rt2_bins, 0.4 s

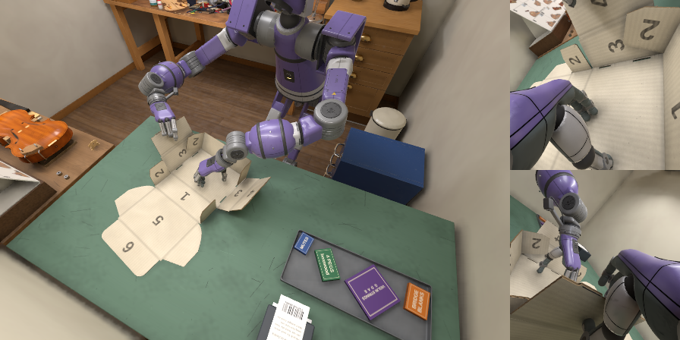R 589 -172 126, 33 40 -86, 36 79 50, 36, tips 16 12 111, 16 81 110, 6 44 75, -10 41 66. L 597 -2 18, -1 2 -100, -57 82 2, 63, tips 15 -8 124, 21 -87 125, 4 -85 125, -13 -86 122. Base. Camera 933 406 747, -50 -33 -80, -55 83 0

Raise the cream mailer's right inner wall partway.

0 129 139 140 104 138 129 173 128 128 128 128 128 128 128 128 128 128 128 128 128 128 128 128 128 128 73 128 128 128 128 129 128 128 128 128 128 128 128 128 128 128
